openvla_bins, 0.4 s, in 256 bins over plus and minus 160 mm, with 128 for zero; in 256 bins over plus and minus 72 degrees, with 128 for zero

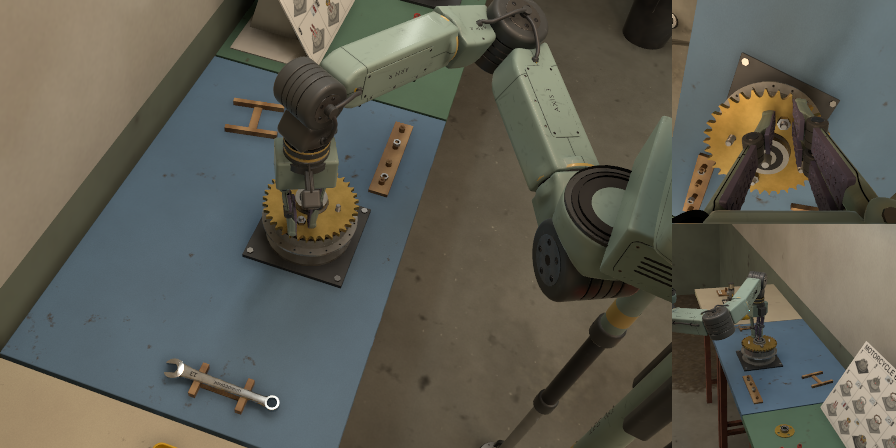R -52 -10 1016, -8 61 78, -99 4 -14, 18. Base. Camera 903, 8 -61 -79

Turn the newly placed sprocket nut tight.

129 127 128 130 111 105 13 128 128 128
